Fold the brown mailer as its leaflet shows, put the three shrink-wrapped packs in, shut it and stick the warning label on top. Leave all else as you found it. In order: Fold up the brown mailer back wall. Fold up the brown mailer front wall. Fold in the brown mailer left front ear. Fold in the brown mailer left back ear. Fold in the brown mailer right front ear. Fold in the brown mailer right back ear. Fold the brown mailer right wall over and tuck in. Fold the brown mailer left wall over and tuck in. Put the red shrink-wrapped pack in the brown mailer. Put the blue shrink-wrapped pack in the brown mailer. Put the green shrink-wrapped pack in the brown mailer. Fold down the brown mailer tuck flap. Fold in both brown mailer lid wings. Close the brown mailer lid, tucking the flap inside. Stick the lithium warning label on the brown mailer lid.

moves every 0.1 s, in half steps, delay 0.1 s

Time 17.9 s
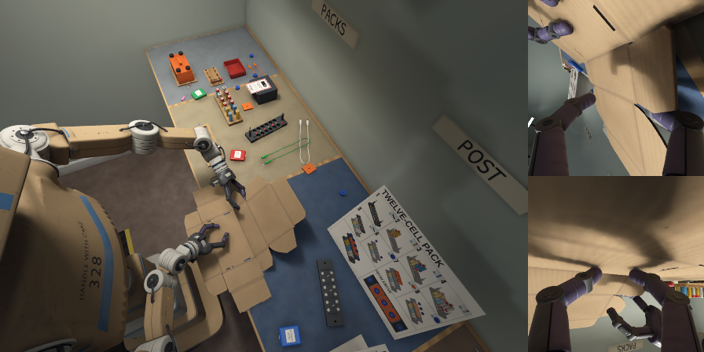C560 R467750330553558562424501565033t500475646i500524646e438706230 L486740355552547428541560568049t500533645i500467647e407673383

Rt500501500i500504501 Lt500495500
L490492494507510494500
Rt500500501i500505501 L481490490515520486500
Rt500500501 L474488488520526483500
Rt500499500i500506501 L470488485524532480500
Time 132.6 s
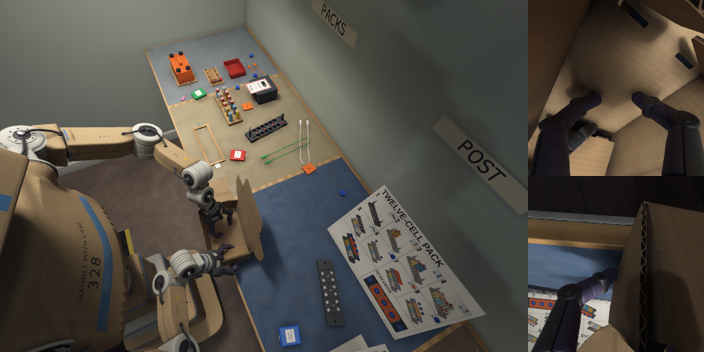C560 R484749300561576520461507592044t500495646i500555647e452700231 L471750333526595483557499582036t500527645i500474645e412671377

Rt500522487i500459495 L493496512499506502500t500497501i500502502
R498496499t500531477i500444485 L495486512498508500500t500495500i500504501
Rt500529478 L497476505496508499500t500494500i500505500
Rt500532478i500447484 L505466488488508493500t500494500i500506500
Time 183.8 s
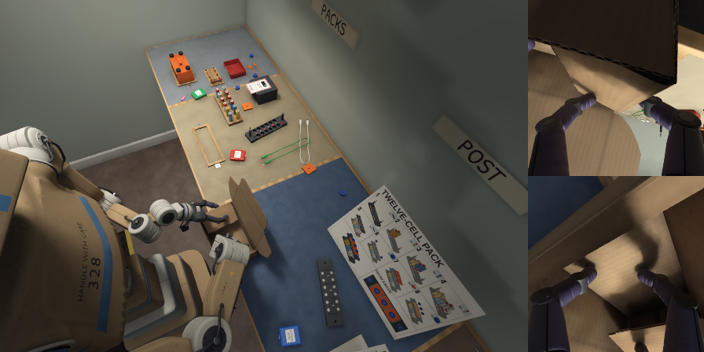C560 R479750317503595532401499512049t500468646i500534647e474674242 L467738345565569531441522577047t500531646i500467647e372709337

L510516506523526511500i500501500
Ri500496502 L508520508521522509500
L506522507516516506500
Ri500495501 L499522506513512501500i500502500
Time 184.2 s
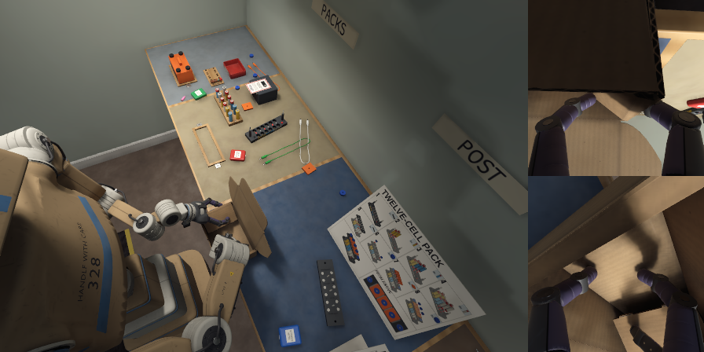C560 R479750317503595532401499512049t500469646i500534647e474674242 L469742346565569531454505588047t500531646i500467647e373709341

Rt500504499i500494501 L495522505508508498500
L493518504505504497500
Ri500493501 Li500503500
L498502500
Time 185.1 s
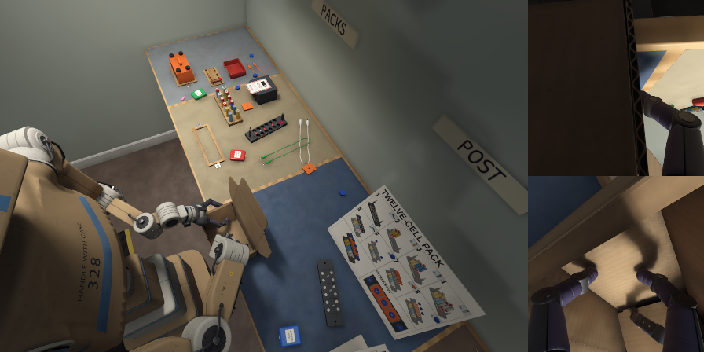C560 R479750317503595532401499512047t500469646i500533647e474674242 L468746347568567531458500591046t500531646i500469647e369710344

Ri500492501 L496504507504500501500t500495500
Ri500491501 L496506507506500501500t500495500
L495508505506500501500t500495500
Rt500502500i500491500 L497506505504500501500t500495500i500501500
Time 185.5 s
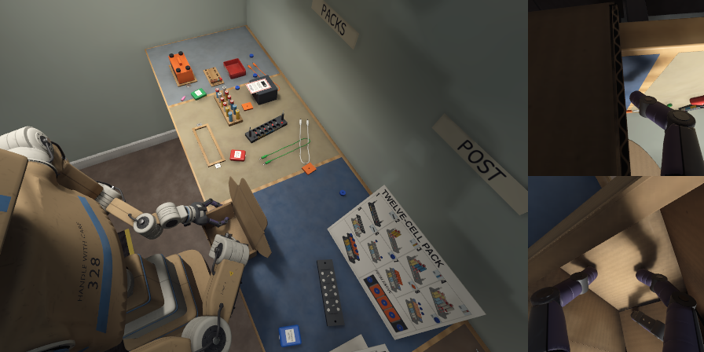C560 R479750317503595532401499512047t500469646i500533647e474674242 L468747349567566533458497591039t500524646i500468647e369710344

Ri500491500 L497504505t500495500
L499500502502500500500t500495500
Ri500490500 Lt500495500i500501500
Lt500495500
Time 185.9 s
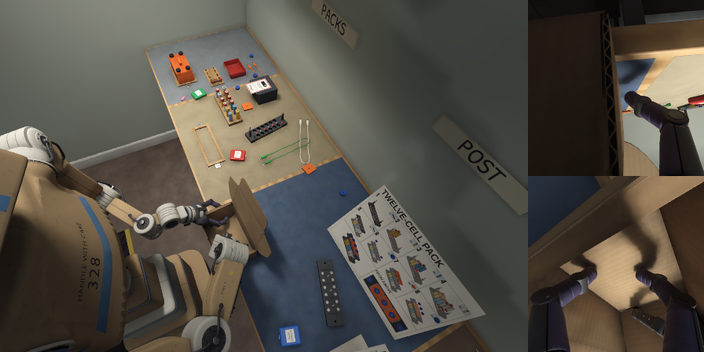C560 R479750317503595532401499512047t500469646i500532647e474674242 L467748349567566535458495591033t500518646i500468647e369710344

Lt500495500
Lt500495500
Ri500490500 Lt500495500
L500498500t500490496i500517496
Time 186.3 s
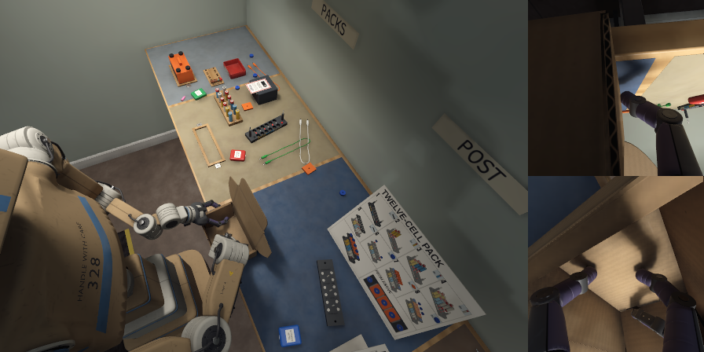C560 R479750317503595532401499512047t500468646i500532647e474674242 L467748349567565535458495591028t500513647i500468647e369710344

Ri500489500 Lt500479488i500536487
L500496498t500472481i500545478
L500492498t500477486i500535485
L499490496500500500500t500474484i500535483
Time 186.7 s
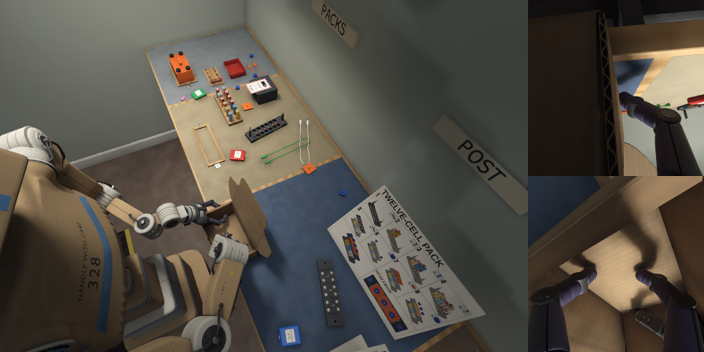C560 R479750317503595531401499512047t500468646i500532647e474674242 L467748350567566535458495591016t500509645i500476645e369710345

L500488492t500474482i500524487
L500486492t500472481i500526486
Ri500488499 Lt500471480i500529484
Lt500468479i500531483
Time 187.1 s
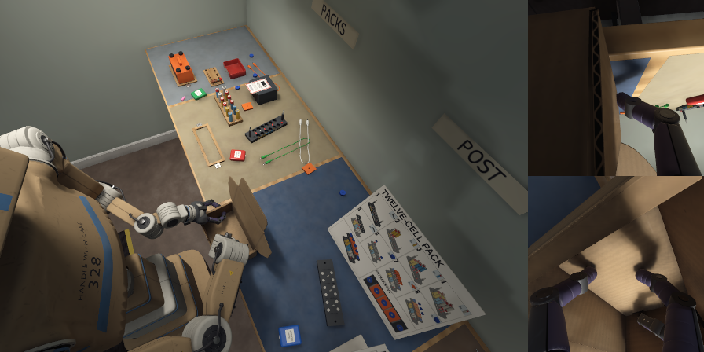C560 R479750317503595531401499512047t500468646i500532647e474674242 L467748351566566535457495590003t500506643i500487642e369710345

L502486491
Rt500503501
hold
L502488489i500533481
hold
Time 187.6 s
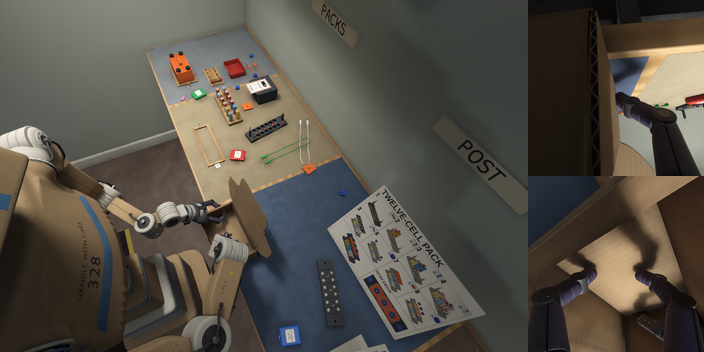C560 R479749317504595531401500512046t500469646i500531646e474674242 L467748351566566535457495590002t500505644i500486643e369710345

Rt500507500i500491500 L502490489
Ri500494500 L502494491
R501518494i500495500 L502496493
R501512494 L501498494
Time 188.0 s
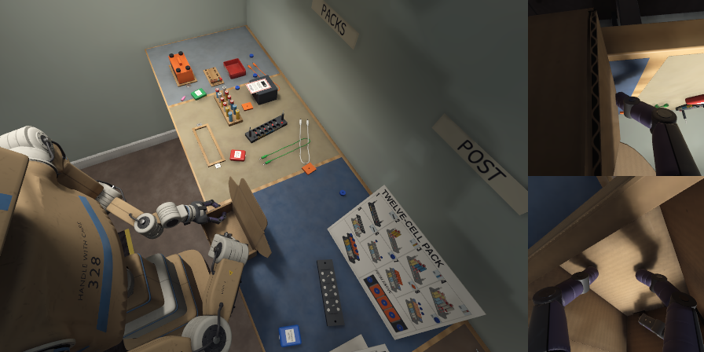C560 R479750317504595531401500513045t500470647i500532646e474674242 L467748351566566535457495590002t500505644i500486643e369710345

R501502494t500506499i500495500 L501500496
R499488494t500507499i500499500
R499470496t500506499i500501500
R498448499t500505500
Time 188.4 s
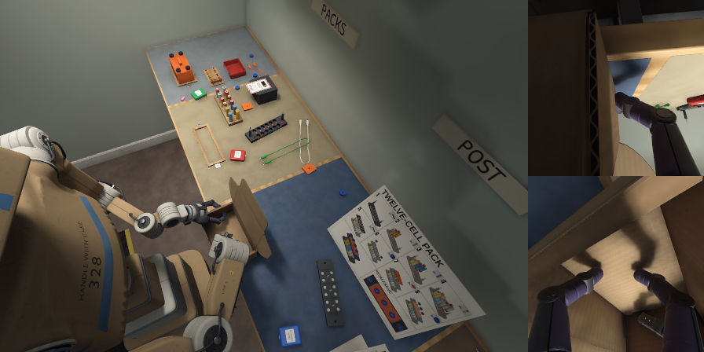C560 R479749316504595530401500512037t500476646i500530646e474674242 L467748351567566535458495591002t500504644i500485643e369710345

R495436503506494499500t500504500e521464495
R489430513518486500500t500504500i500501500e526466473
R481436523529480499500t500504500 Lt500473481i500529485
R477446534531480499500t500504500 Lt500470478i500533481
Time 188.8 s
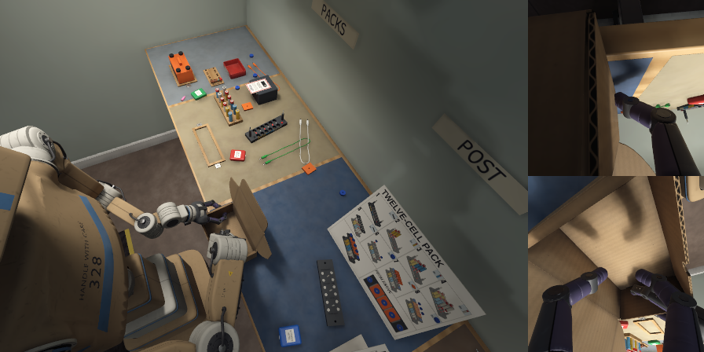C560 R479737318503593537400500508034t500482646i500532646e478668239 L468748350567566535458495591002t500504644i500485643e369710345

R474458545531482501500t500504500
R471466557529484501500t500504500
R472476562523488501500t500504500 Li500534481
R473488568516494500500t500504500
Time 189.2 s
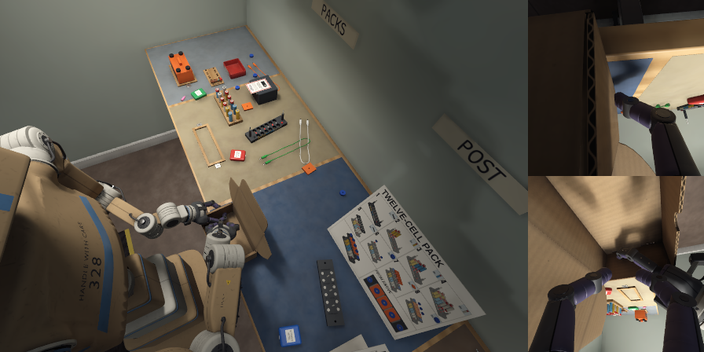C560 R472726330496581558400500493028t500487646i500532646e479670235 L467748350567566535458495591002t500504644i500485643e368710345

R478498569511500502500t500504500
R483508566506502501500t500504500
R487516557504502499500t500504500
R493522531504502499500t500502499i500495499
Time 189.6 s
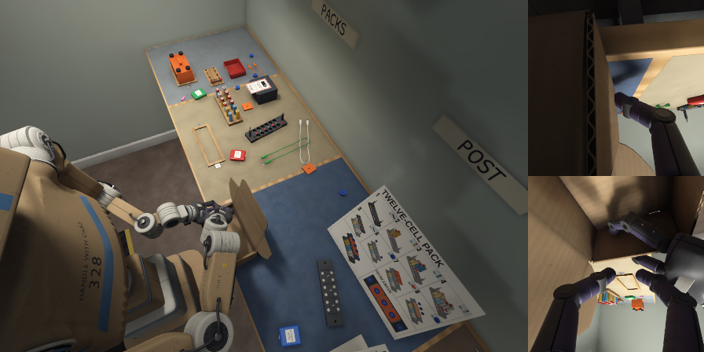C560 R468727345495577563400500492023t500492646i500532646e475671244 L467748350567566535458495591002t500503644i500485643e368710345

R498524509t500514492i500474492
R500524498t500502500i500496500
R499520496t500498503i500499502
R499518494i500502503
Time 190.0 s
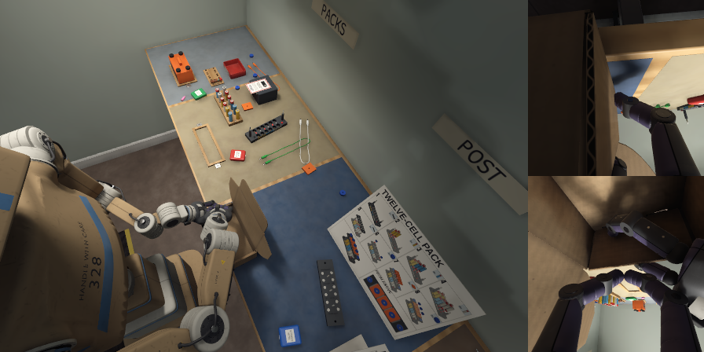C560 R468732347495576564400500493004t500500643i500520644e472674247 L467748350567566535458495591002t500503644i500484643e368710345

R500520492i500498501
R500524492i500496501
R500526490i500496500
Ri500495500
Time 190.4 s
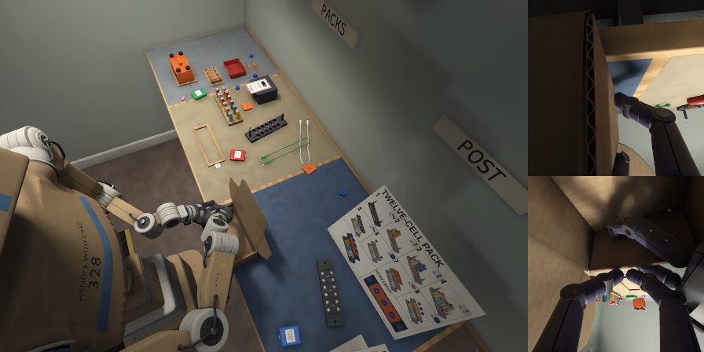C560 R468733347496575566400500493002t500502643i500520647e472675246 L467748350567566535458495591002t500503644i500484644e369710345

Ri500495500
Ri500495500
Ri500495500
R496520493i500494500
R495508495i500493499
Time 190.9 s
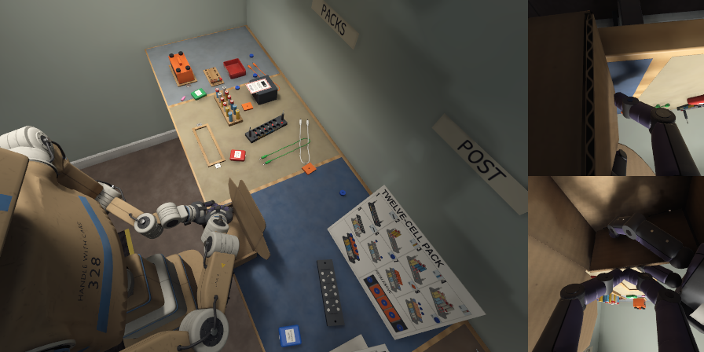C560 R469733347495575566400500493000t500502642i500515647e472675246 L467748350567566535458495591002t500503644i500484644e369710345

R495498495i500493499
R497494497i500492499
R499492496t500496502i500492499
R502496493t500502499i500489495
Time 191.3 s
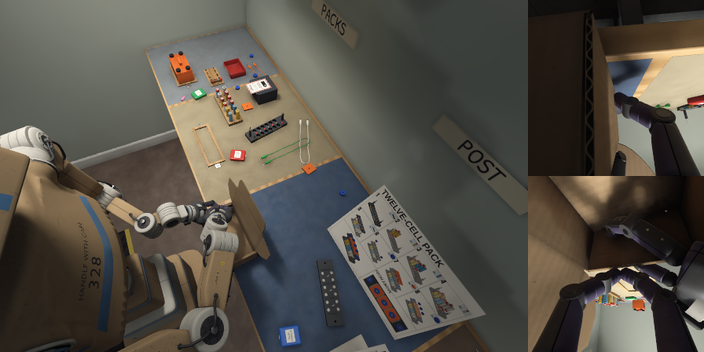C560 R468732347495576565400500493000t500498645i500512648e472674247 L467748350567566535458495591002t500503644i500484644e369710345

R502502491t500517490i500471483
R502510491t500527482i500458469
R502518491t500530478i500455463 Lt500471478i500533483
R502524489t500527480i500457465 Lt500472479
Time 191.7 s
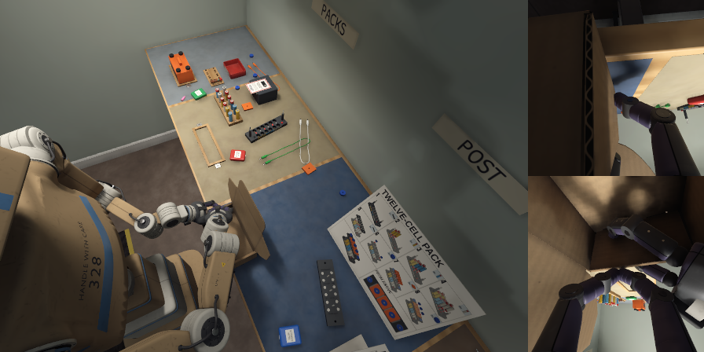C560 R468732346495576565400500492000t500498644i500508647e472674246 L467748350567566535458495591002t500503644i500484644e368710345

R503528489t500521485i500463474 Lt500471477i500534481
R503528489t500515490i500471482
R503528489t500508494i500480489
Rt500502498i500490496
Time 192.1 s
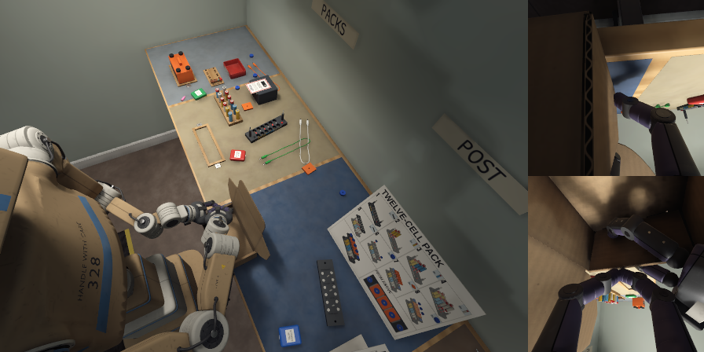C560 R468732347495575566400500492000t500499643i500508646e472675245 L467748350567566535458495591002t500503644i500484644e369710345

Rt500497500i500498500
Rt500497501i500499501 Lt500481488i500523490
Rt500498500 Lt500497498i500504499
Ri500499501 Lt500502500i500499500
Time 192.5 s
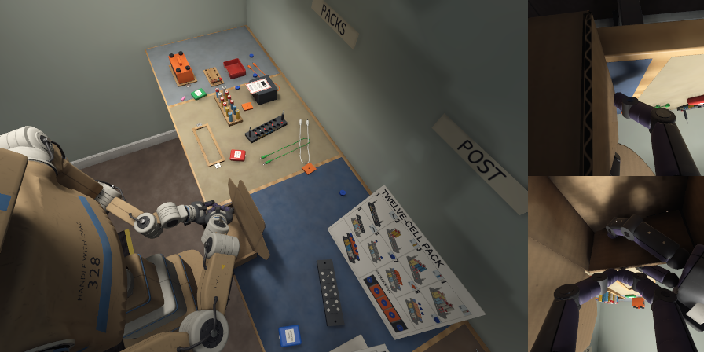C560 R468733347494575566400500492000t500495644i500508645e472675245 L467748350567566535458495591003t500503644i500484644e369710345

Lt500503500i500497500
Rt500503499i500495499 Lt500511501i500492501
Rt500516492i500478488 Lt500528501i500481502
Rt500523485i500468478 Lt500523502i500484502
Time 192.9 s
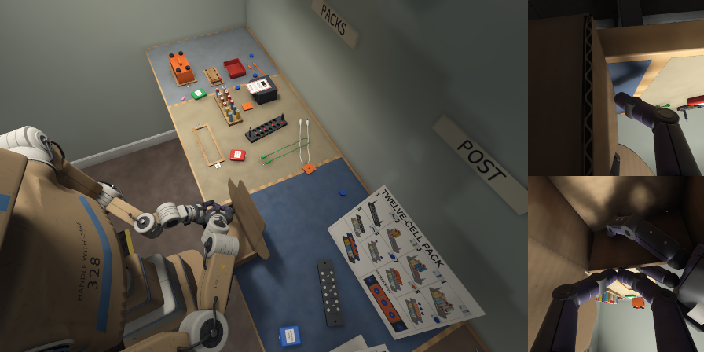C560 R468733347494575566400500492000t500494644i500508644e472675245 L467748350567566535458495591009t500506644i500481644e369710345

Rt500519488i500470482 Li500493501
Rt500527481i500460470 Li500502500
L500496498
Ri500459470
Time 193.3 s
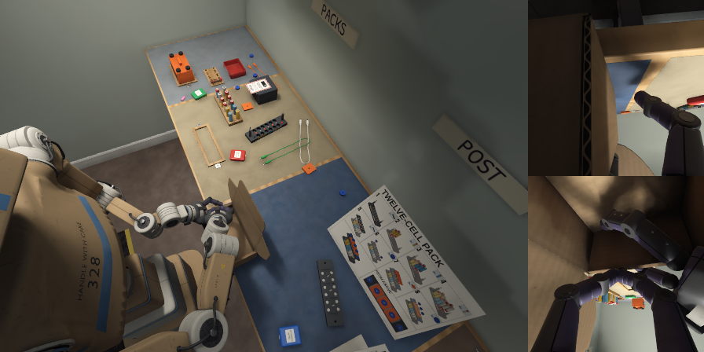C560 R468733347494575566400500492000t500497642i500507643e472675245 L467748350567566535458495591048t500531646i500466646e369710345

R505524486t500527482
R507526486t500496504i500502504
R507530486
R505532486t500498502
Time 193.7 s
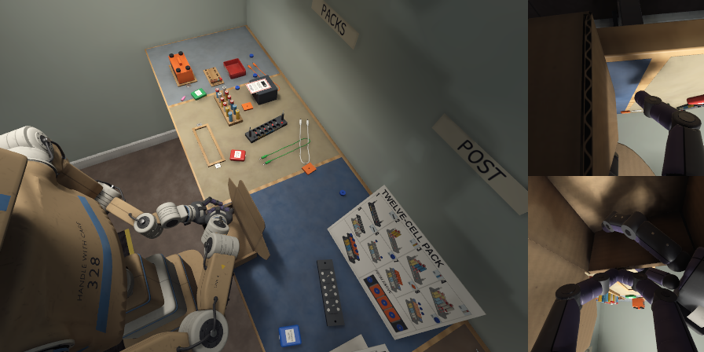C560 R468733347495575566400500492000t500495644i500508644e472675245 L467748350567566535458495591045t500531646i500469646e369710345

R505534486t500500501i500500503
R505536486t500501501 L500498500
Ri500502503
Rt500511494i500485493
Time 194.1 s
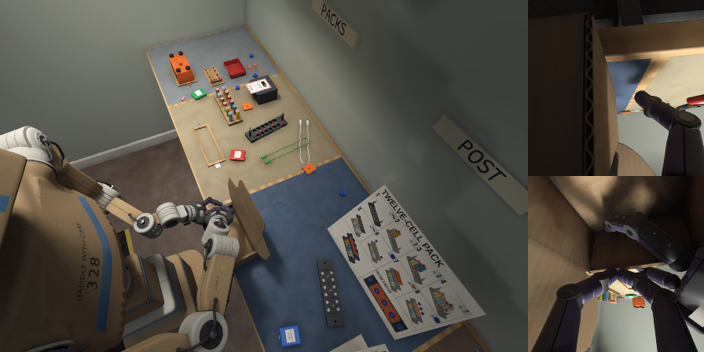C560 R468733346495574567400500492000t500495645i500508644e472675245 L467748350567566535458495591045t500531646i500469646e369710345

Rt500523486i500469481
Rt500530478i500459469
R501532487t500526481i500462473
R495498505t500506494i500483490
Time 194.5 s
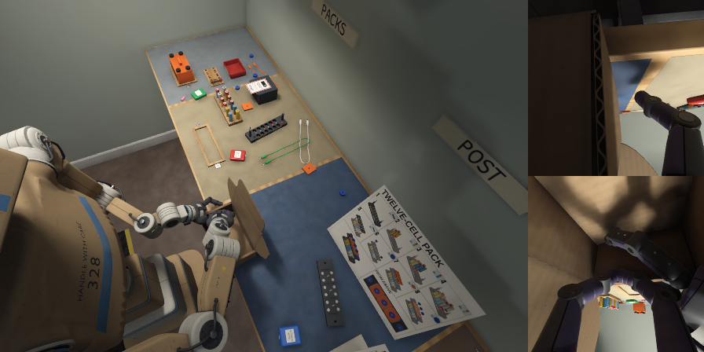C560 R469738345495576565400500493000t500497644i500507643e472676245 L467748350567566535458495591045t500531646i500469646e369710345

R493480506t500476502i500517503
R491472506t500462502i500536503
R493466506i500537504
R496460501t500480500i500527501
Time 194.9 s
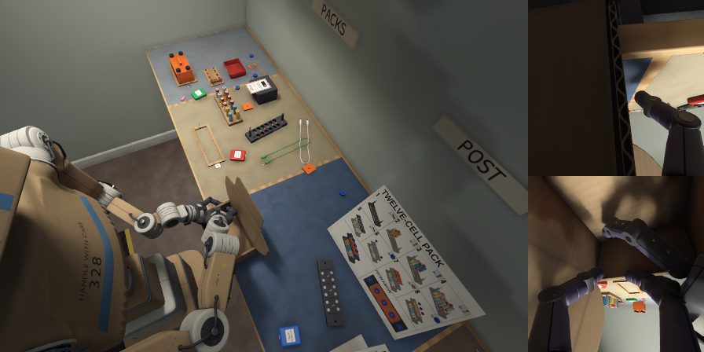C560 R468734346495576564400500493041t500469646i500527646e472675246 L467748350567566535458495591045t500531646i500469646e368710345

R499456488498504500500
R503464460494512499500i500509500
R505474435491520498500i500503500 L499492496
R507484426492528502500i500499500 L496476493499504496500
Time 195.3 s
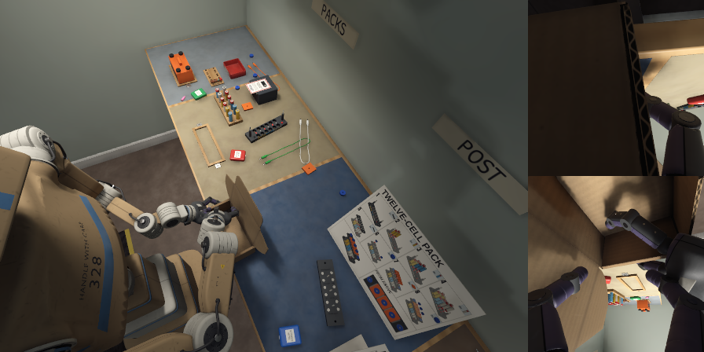C560 R469726341500578562400501499072t500457646i500546647e474672244 L467748350567566535458495591045t500531646i500469646e368710345

R510490432493534506500i500497500 L495462489498508492500
R510496454497534511500 L493456489498510492500
R510500473502538518500 L491452490496512493500
R510502481505544521500 L486452491496518493500
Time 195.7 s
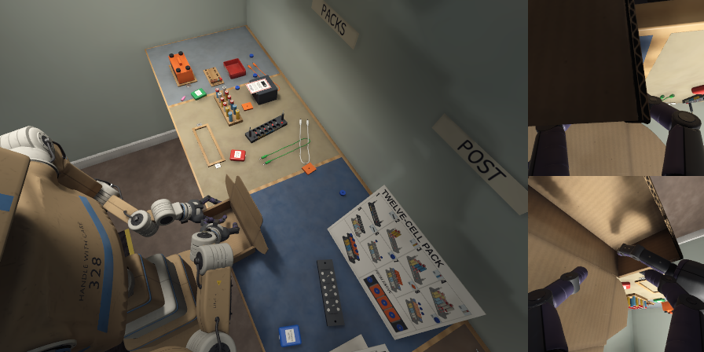C560 R472724329510580559403495523070t500457646i500544647e476674235 L467740348572563530463498593046t500531646i500469646e366710347

R508504482508548525500 L482452494498526492500
R504504483510550526500 L479456497500536492500
R504504485513554528500 L479460499502540493500
R503506487510552526500 L484472500501540496500
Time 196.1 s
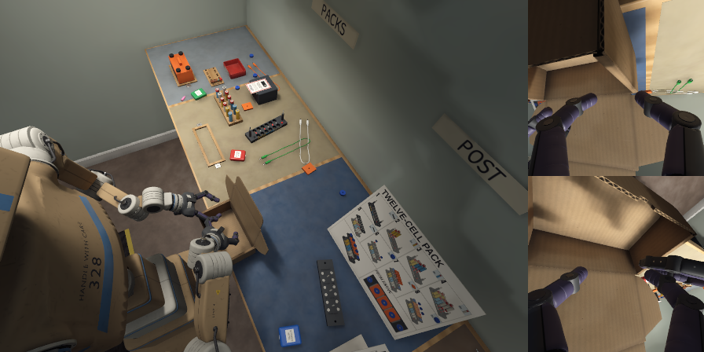C560 R474725325516579559421475556070t500457646i500543647e474679231 L463731347580559512485500599046t500531646i500469646e358710358

R503508489510548524500 L487486499500538500500
R502508491511544522500 L488494501499538502500
R502508491509536518500e488516495 L488496503499536504500
R501508494506526515500e493510496 L486494503500532508500
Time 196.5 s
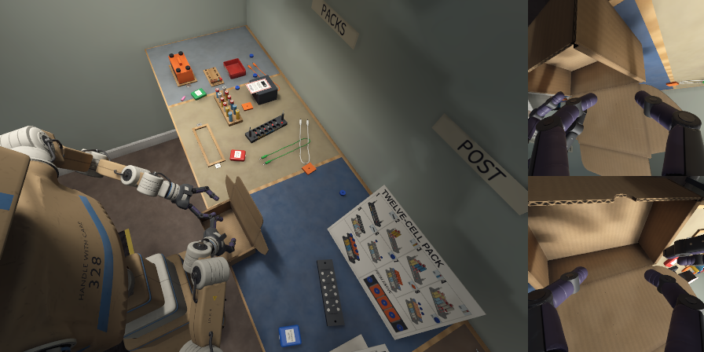C560 R475728323523578558450458576070t500457646i500543647e470685229 L461727347580559491511499599046t500531646i500469646e352704376

R501514498502516508500e494508501 L482490502503532512500
R506524501494508499500 L468484504506532515500
R516536506484502492500 L452480507507530521500
R524550515474500488500 L441476510508528525500
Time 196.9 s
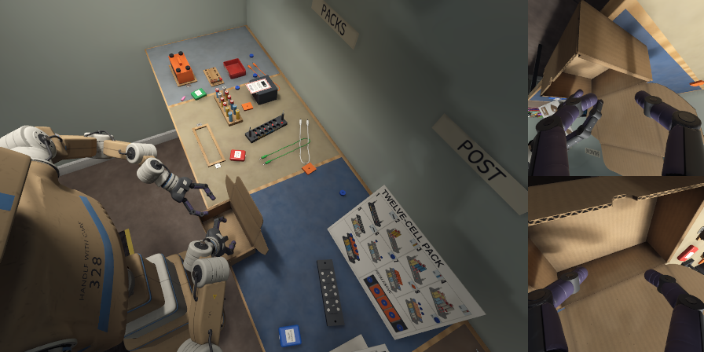C560 R476731323525579555461456581070t500457646i500543647e469687230 L457725347573565477531498595046t500531646i500469646e358695390

R529556518474500488500 L438476509509526527500
R531548517484500492500 L446480507508522525500e544434547
R530532513493500496500 L462484505507516519500e531446536
R531516511497500497500 L480490501e518472516
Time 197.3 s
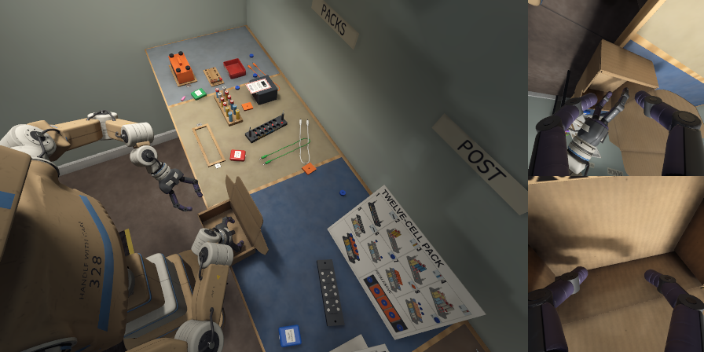C560 R484744327532585541458473587070t500457646i500543647e468684240 L443721349555578470550499587046t500531646i500469646e366682402

R531504511 Le509492504
R532498513
R537496516
R539496517
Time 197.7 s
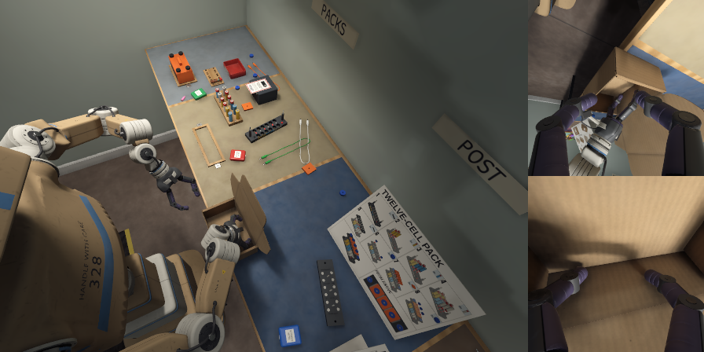C560 R491746330533585541458475587070t500457646i500543647e468681244 L441721349552580469552500586046t500531646i500469646e368678404

R536496514
R534496514
R530496511
R525496508
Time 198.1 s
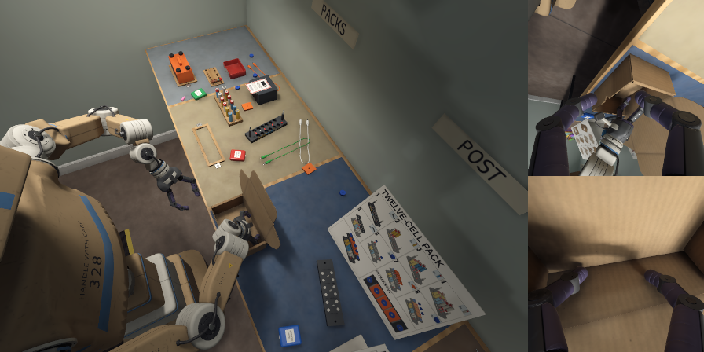C560 R499746334532585541458475587070t500457646i500543647e469677249 L442721349552580469552500586046t500531646i500469646e368678404

R513494503
R495486495
R476476487502500501500
R467458481505500503500
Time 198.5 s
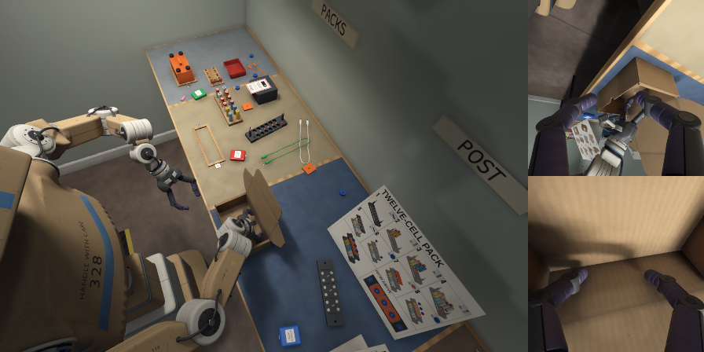C560 R500744335533585541458474587070t500457646i500543647e469676251 L442721349552580469552500586046t500531646i500469646e368678404

R462442478509500504500
R457428477514500507500
R457424474514500507500
R458448469509496504500e509504471
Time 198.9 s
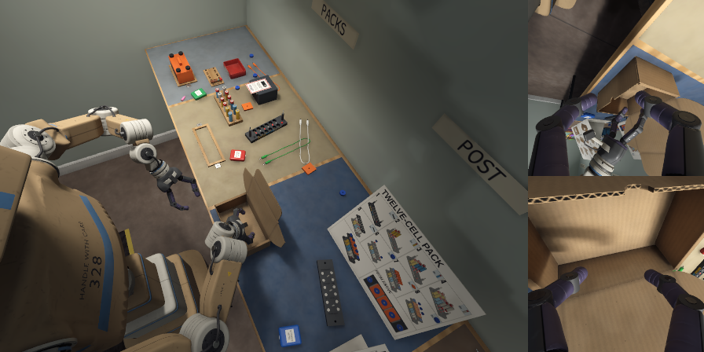C560 R492731331530583548459466585070t500457646i500543647e471678242 L442721349552580469552500586046t500531646i500469646e368678404

R460470462503490497500
R463480447498482492500
R466484434495472489500e515498443
R467486422494462485500e524484422
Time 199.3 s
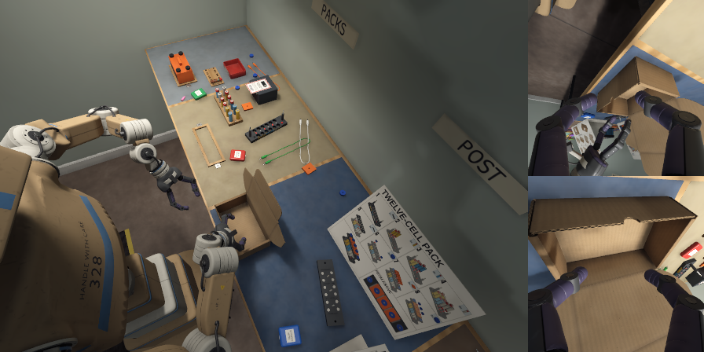C560 R485725324528581552452465581070t500457646i500543647e473680234 L442721349552580469552500586046t500531646i500469646e368679404

R471488414493456481500e521482410
R473490408493450479500e513486400
R475492407493448479500
R480492408492448477500
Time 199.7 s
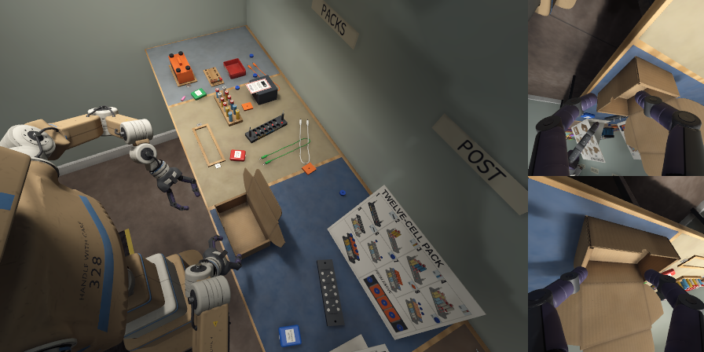C560 R478722304521579557422478559070t500457646i500543647e477677216 L442721349552580469552500586046t500531646i500469646e368678404

R483492412492448477500
R485492419493452481500
R485494432494460485500
R489496447497470486500
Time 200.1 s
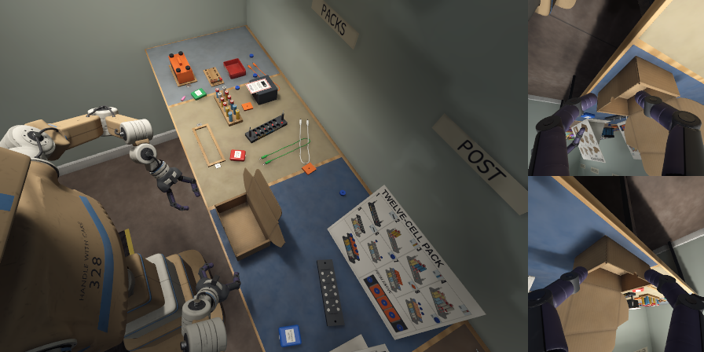C560 R475721286513579559404495528070t500457646i500543647e475673194 L442721349552580469552500586046t500531646i500469646e368678404

R491496463498480490500
R494496483
hold
hold
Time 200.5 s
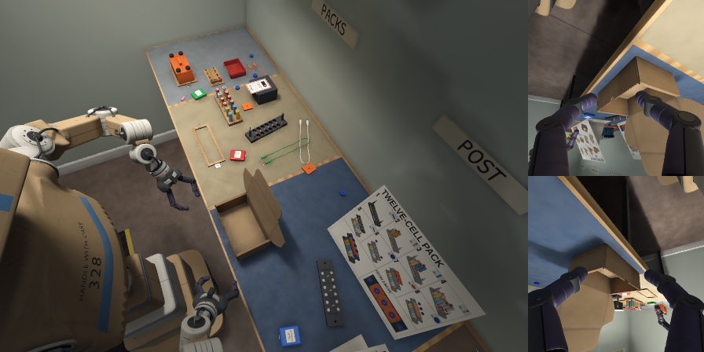C560 R474721279510580560401500516070t500457646i500543647e472670184 L442721349552580469552500586046t500531646i500469646e368679404

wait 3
R498496499 L496498499
hold
R498498499
L498496499
